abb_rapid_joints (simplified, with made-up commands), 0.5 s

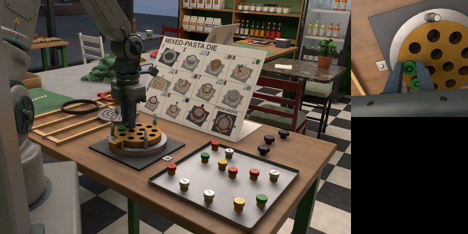R joints 19 28 -27 120 21 36 3, 378 -282 63, 0 0 -100, -90 -44 0, 22. Torso joints 540. Base. Camera -528 -142 437, 89 -28 -36, -29 -96 3
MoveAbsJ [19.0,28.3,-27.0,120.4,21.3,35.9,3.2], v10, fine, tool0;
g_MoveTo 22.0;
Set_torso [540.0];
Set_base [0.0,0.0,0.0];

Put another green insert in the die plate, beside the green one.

MoveAbsJ [19.4,28.4,-26.8,120.4,21.4,35.9,2.9], v10, fine, tool0;
g_MoveTo 37.0;
Set_base [-0.1,0.0,0.0];
